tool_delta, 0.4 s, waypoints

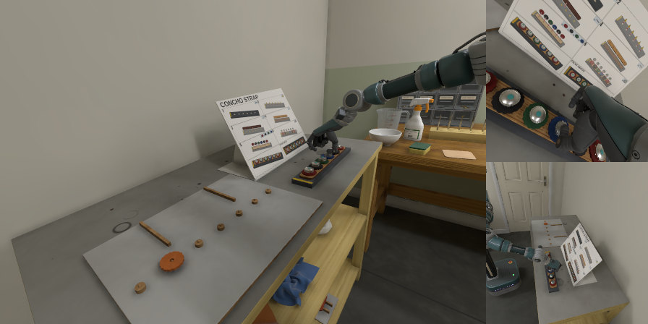R 278 317 813, 0 100 0, -76 0 65, 23, tips 17 21 105, 16 74 107, 6 44 74, -10 40 66, -21 39 60. Base. Camera 352, -3 37 93, 100 9 0

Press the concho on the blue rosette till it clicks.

R499502494500500499503t501497502i500500500m500500500r500500500l500500500 B500500500
